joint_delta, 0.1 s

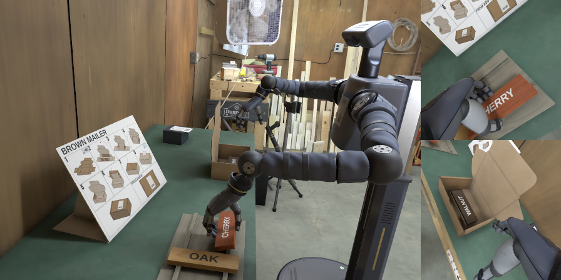R joints 71 63 -66 121 74 -71 22, 480 -207 174, -8 -6 -99, 82 56 -10, 96, tips 15 -12 123, 21 106 124, 4 106 125, -13 107 121, -28 104 102. L joints 33 77 -42 88 76 -60 9, 491 516 47, -25 -1 -97, -97 -3 25, 48, tips 16 -15 124, 21 -79 126, 4 -79 125, -13 -78 122, -28 -89 109. Torso joints 692. Base. Camera 417 1315 579, 16 -94 -31, -98 -19 6

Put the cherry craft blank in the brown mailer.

Rt500500500i500500500m500500500r500500500l499500500 L525514516519512458504485t502466491i499521495m500512497r501505499l500501500 B500500500
